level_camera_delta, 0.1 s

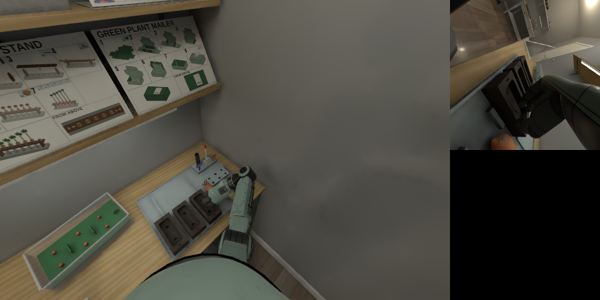R -82 853 475, -49 80 34, -70 -14 -70, 25, tips 20 34 149, 31 78 150, 8 78 150, -13 49 80. Base. Camera 933, 0 71 70, 100 0 0

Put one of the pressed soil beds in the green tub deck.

R500504500500500499501t500500500i500500501m500500500r500500500 B500500500
